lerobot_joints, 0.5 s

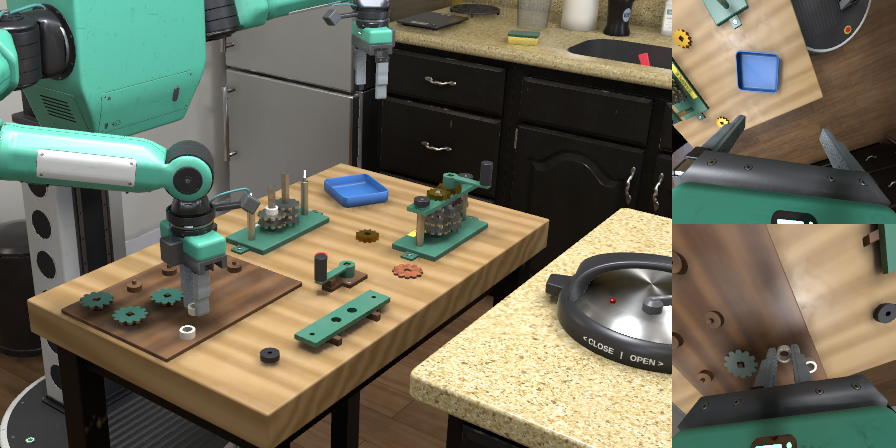R joints 85 56 -95 100 -94 81 -31, 590 -331 36, 1 0 -100, 97 -25 1, 21. L joints 107 72 -93 127 -78 96 -69, 436 329 203, 1 -1 -100, -82 58 -2, 110. Torso joints 620. Base. Camera 1488 -1197 699, -55 74 -40, 80 60 1
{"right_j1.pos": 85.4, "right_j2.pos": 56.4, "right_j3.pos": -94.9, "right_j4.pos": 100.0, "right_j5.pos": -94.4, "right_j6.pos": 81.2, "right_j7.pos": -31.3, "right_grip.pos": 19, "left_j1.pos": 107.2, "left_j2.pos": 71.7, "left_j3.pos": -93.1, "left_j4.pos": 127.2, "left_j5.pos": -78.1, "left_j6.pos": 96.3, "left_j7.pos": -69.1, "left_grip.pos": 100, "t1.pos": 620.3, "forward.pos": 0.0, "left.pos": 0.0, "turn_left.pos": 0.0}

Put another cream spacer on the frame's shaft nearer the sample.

{"right_j1.pos": 90.3, "right_j2.pos": 51.9, "right_j3.pos": -93.6, "right_j4.pos": 107.2, "right_j5.pos": -91.2, "right_j6.pos": 86.2, "right_j7.pos": -20.0, "right_grip.pos": 14, "left_j1.pos": 107.3, "left_j2.pos": 71.7, "left_j3.pos": -93.1, "left_j4.pos": 127.2, "left_j5.pos": -78.1, "left_j6.pos": 96.4, "left_j7.pos": -69.1, "left_grip.pos": 100, "t1.pos": 620.1, "forward.pos": 0.1, "left.pos": -0.1, "turn_left.pos": 0.0}
